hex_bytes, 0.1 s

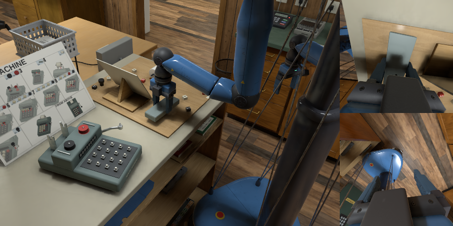R 551 761 1170, 0 100 0, 88 0 47, 94. L -12 744 988, -1 100 0, -80 -1 61, 54. Base. Camera 1636, 2 62 79, 100 -3 0

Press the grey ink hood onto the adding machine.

8008008008008008000008EB81F74A7E182F7D1873800800800
